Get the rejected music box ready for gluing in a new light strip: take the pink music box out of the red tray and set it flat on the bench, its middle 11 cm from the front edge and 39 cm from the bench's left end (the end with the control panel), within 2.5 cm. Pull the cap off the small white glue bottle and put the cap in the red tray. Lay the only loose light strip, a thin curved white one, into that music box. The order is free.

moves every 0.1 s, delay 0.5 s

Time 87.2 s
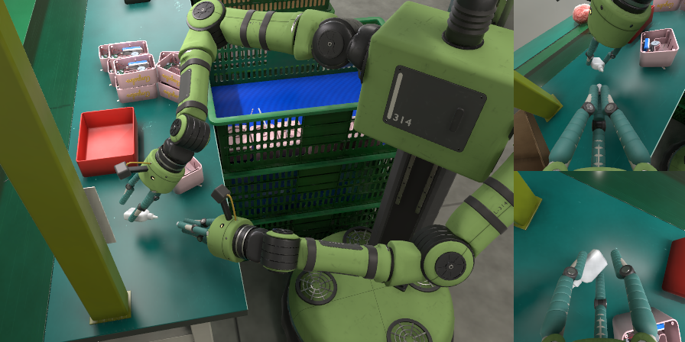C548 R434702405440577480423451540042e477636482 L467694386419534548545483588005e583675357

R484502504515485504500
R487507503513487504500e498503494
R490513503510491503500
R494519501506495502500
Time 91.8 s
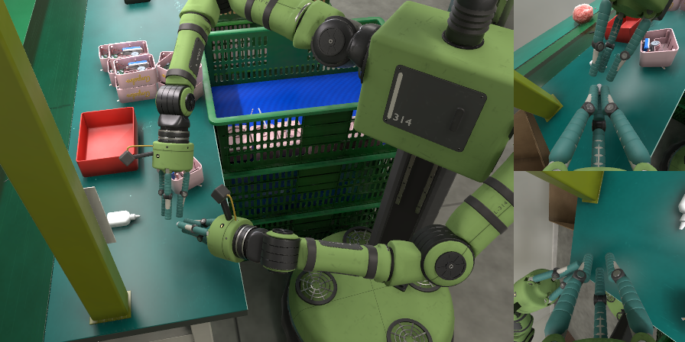C548 R458693396494576435419534548023e482618491 L467694386419534548545483588005e583675357

R506501492
hold
hold
R500500500
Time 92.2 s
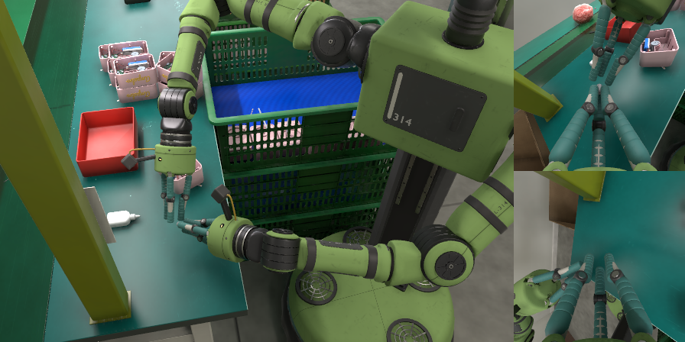C548 R460694393494576435419534548017e481621490 L467694386419534548545483588005e583675357

R500500500500500500491
hold
hold
hold
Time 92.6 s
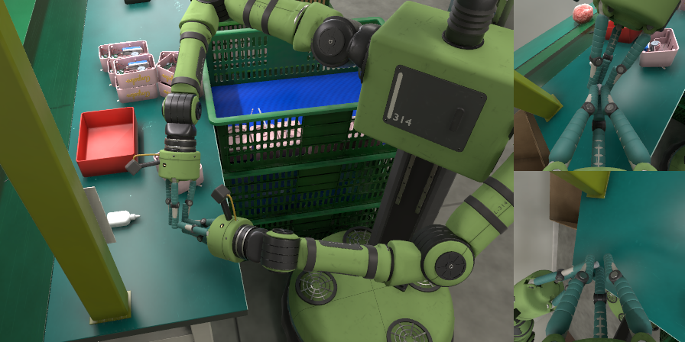C548 R462695391494576435419534548018e481622489 L467694386419534548545483588005e583675357

hold
hold
L500500500500500500516
hold
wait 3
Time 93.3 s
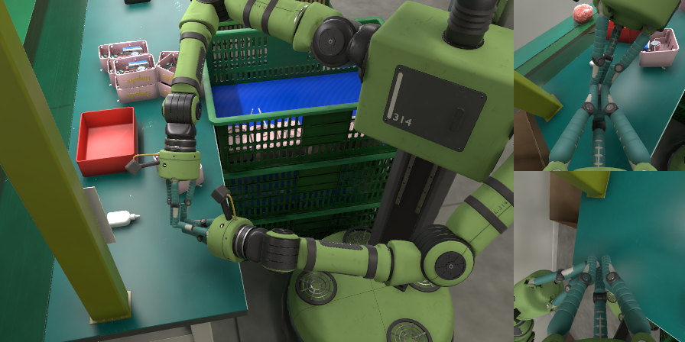C548 R462695391494576436419534548010e481622489 L467694386419534548545483588005e583675357

hold
R494503504 L503499498500500500506
R486505510 L506498496500500500523
R477506522504498503500 L512495493
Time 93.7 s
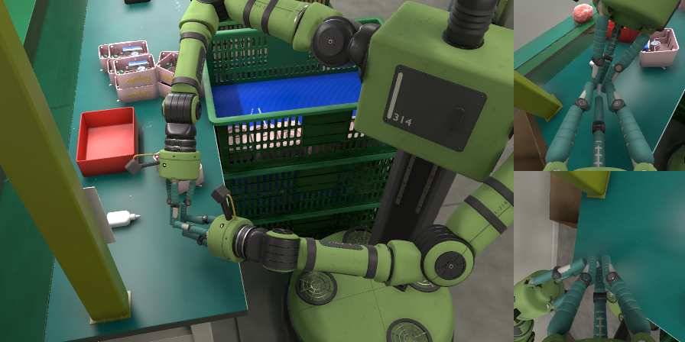C548 R462695391494576436419534548010e481622489 L467694386419534548545483588022e583675357

R472503532508495507500 L518492490500500500530
R469500540513493511500 L525489485
R468497544515491513500 L530488482500500500539
R468496546516491514500e509485509 L531487482
R468496547516491514500 L528488483500500500520
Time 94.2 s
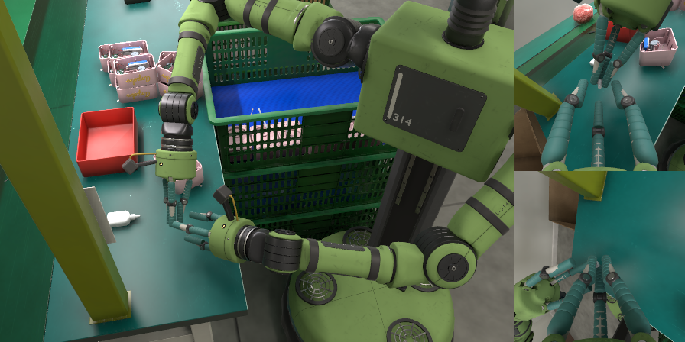C548 R458696394493577436419533548010e481621490 L469693385419534548545483588045e585676355

R468497547516491514500 L521490488
R468497547517491514500 L514494492
R468497547517491514500 L507497497
R468496547517492514500
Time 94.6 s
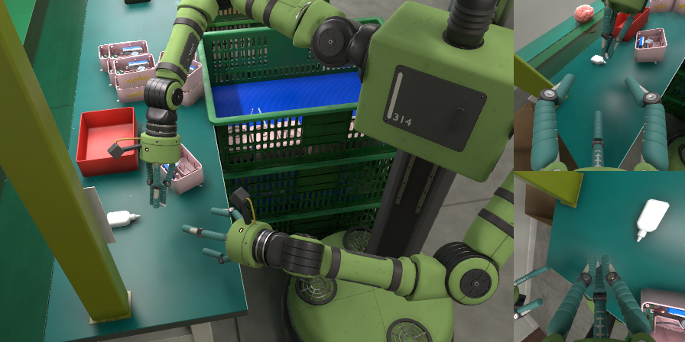C548 R446695409487585449411512543010e484615493 L479689379419534548545483588095e594678348

R467495547516492515500
R468495547516491514500 L500500500
R468495547516491514500
R468495547516491514500
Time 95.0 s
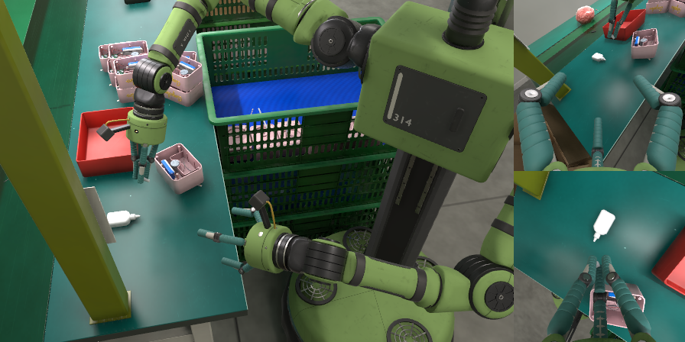C548 R435694426476591465406488533010e487610495 L485686376419534548545483588102e600679344

R468495546516491514500
R467496545516492514500
R467502537514493512500
R468510528510495509500
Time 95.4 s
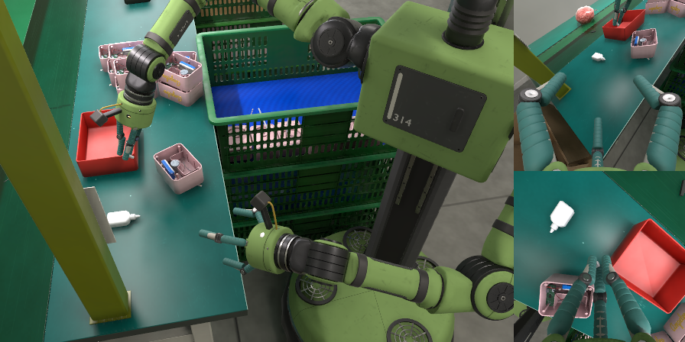C548 R423692444463591481407466517010e489605495 L485686376419534548545483588102e600679344

R473517514506497505500
R479518506
R488513500
hold
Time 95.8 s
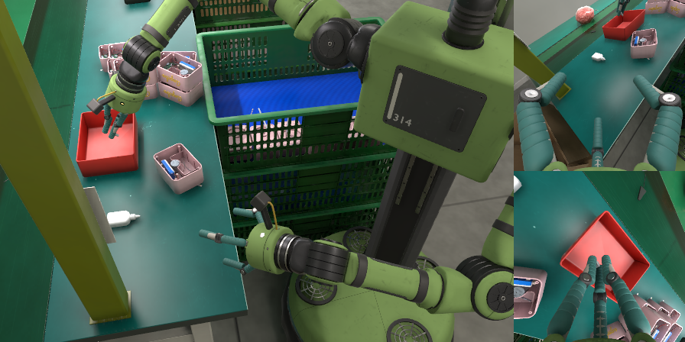C548 R411691460449586493414449499010e489603495 L485686376419534548545483588102e600679343

hold
hold
hold
R500501499
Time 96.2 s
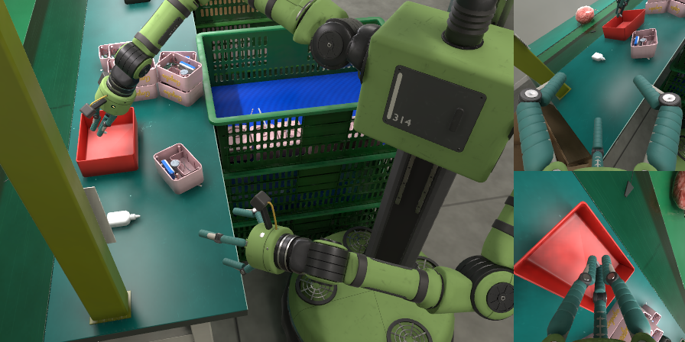C548 R403697464446584497416446494010e485610493 L485686376419534548545483588102e600679343

R499505499
R499511499
R498522500
R497531500
R497533500
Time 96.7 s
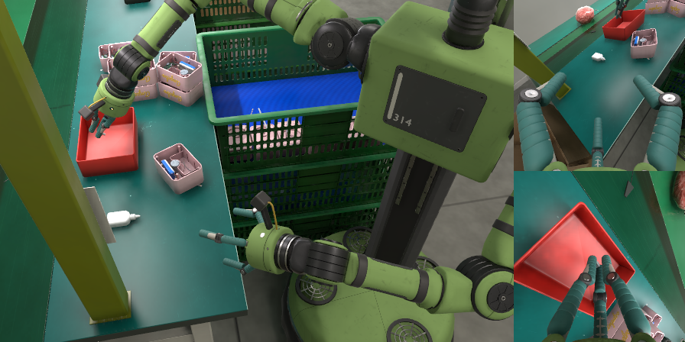C548 R403697464446584497416446494010e485611493 L485686376419534548545483588102e600679344

R498529500
R499520500
R500512500500500501514
hold
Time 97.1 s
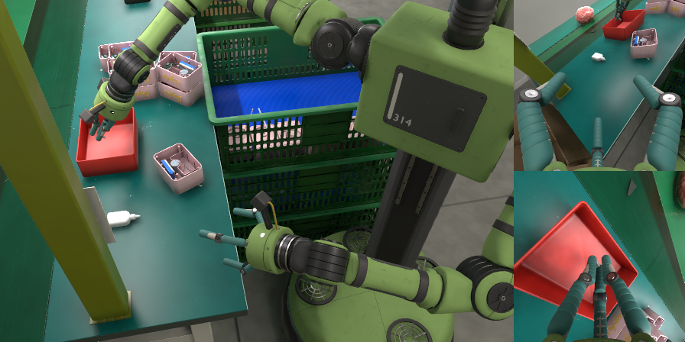C548 R402702463446584496416446494010e483615492 L485686376419534548545483588102e600679344

hold
hold
hold
hold
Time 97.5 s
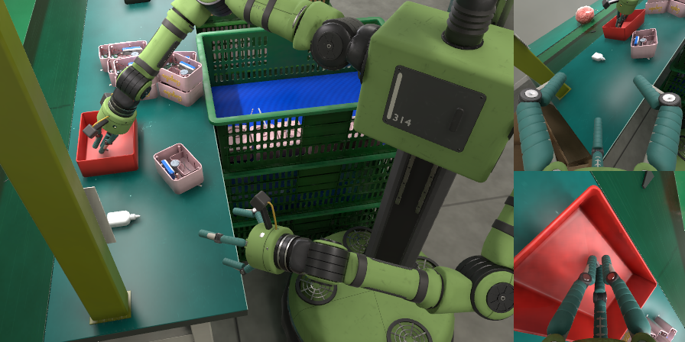C548 R402712463446584497416446494010e481621490 L485686376419534548545483588102e600679344

R500494500
R500486500500500500506
R501473500
R504464500500500500533
R510456501
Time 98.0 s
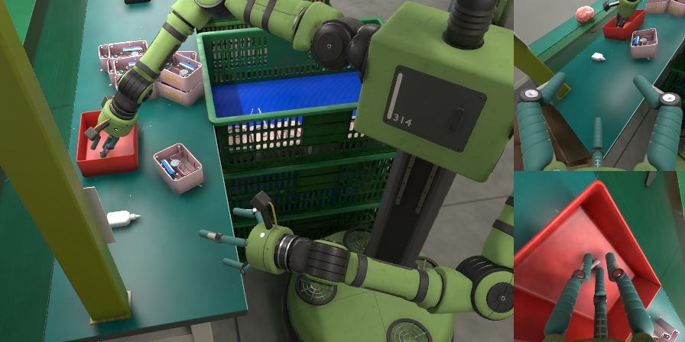C548 R402713463445584496416445494024e481621490 L485686376419534548545483588102e600679344

R517453501500500499540e518464512
R521454502500500499532
R521459502500500499530
R517470502
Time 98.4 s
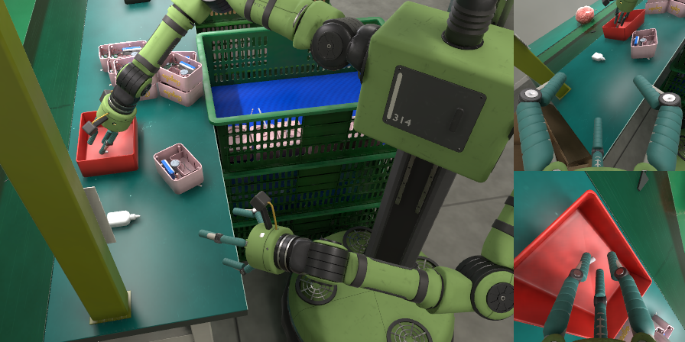C548 R402705463445584496417445495041e483615492 L485686376419534548545483588102e600679344

R511480500
R506490500
hold
hold
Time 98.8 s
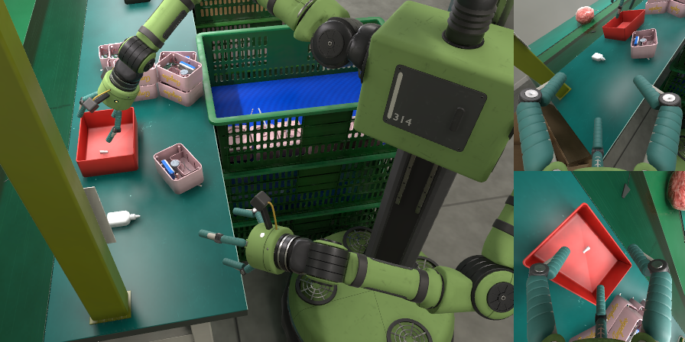C548 R409688464445584497416445494101e490602496 L485686376419534548545483588102e600678344

R500501500
hold
hold
hold
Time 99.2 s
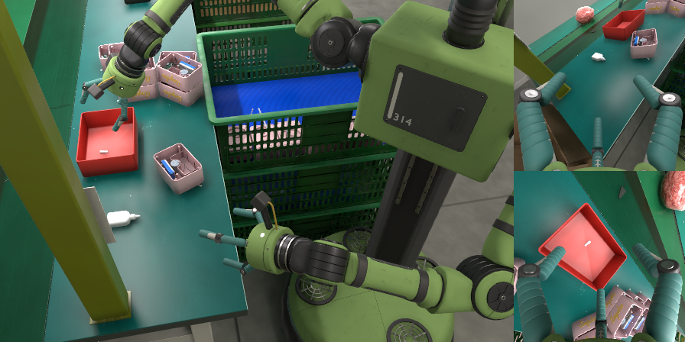C548 R412683464446584497416446495102e493598497 L485686376419534548545483588102e600678344

hold
hold
hold
hold
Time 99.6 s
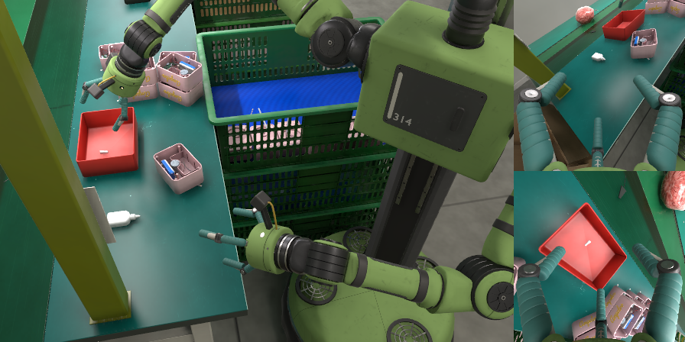C548 R412683464446584497416446494102e493598497 L485686376419534548545483588102e600678344

hold
hold
hold
hold
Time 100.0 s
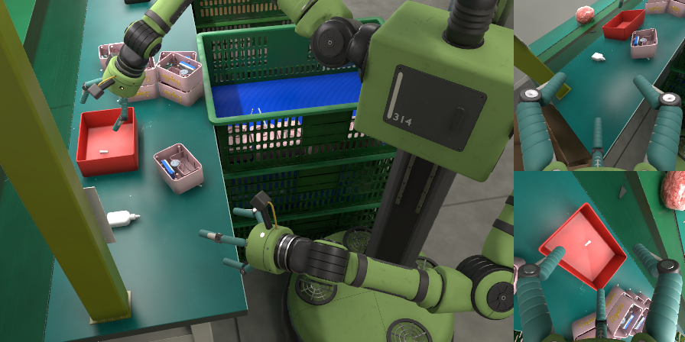C548 R412683464446584497416446494102e493598497 L485686376419534548545483588102e600678344

done
